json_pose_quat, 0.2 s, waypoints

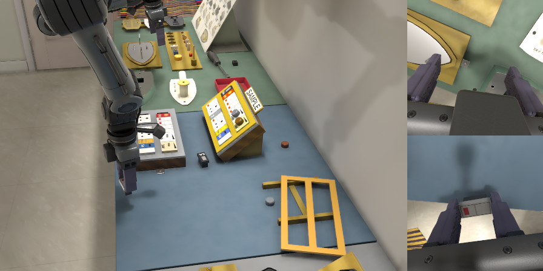R 102 -401 66, 0 0 -100, 22 -98 0, 43. L 292 356 151, 10 14 -99, 14 -98 -12, 94. Base. Camera 80 -1340 789, 19 82 -54, 97 -23 0
{"right": {"position": [0.102, -0.401, 0.066], "rotation": [0.001, -0.994, -0.110, 0.001], "gripper": 0.043}, "left": {"position": [0.292, 0.356, 0.151], "rotation": [0.065, -0.994, -0.065, -0.054], "gripper": 0.094}, "base": [0.000, 0.000, 0.000]}

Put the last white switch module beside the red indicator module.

{"right": {"position": [0.112, -0.354, 0.083], "rotation": [0.001, -0.985, -0.175, 0.001], "gripper": 0.031}, "left": {"position": [0.292, 0.357, 0.151]}}
